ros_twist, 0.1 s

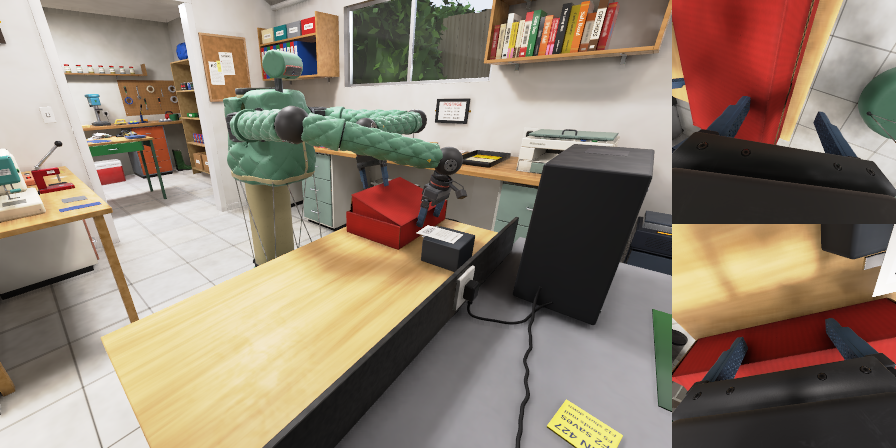R 963 -90 62, -21 0 -98, 0 -100 0, 110. L 721 -73 138, 26 0 -97, -97 -1 -26, 90. Base. Camera 1409 -1026 468, -63 67 -39, 73 68 -2

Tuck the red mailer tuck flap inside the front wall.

right_twist: {linear: {x: 0.000, y: 0.000, z: 0.000}, angular: {x: 0.00, y: 0.00, z: 0.00}}
right_gripper: {position: 0.110}
left_twist: {linear: {x: 0.000, y: 0.000, z: 0.000}, angular: {x: 0.00, y: 0.00, z: 0.00}}
left_gripper: {position: 0.090}
cmd_vel: {linear: {x: 0.000, y: 0.000}, angular: {z: 0.00}}
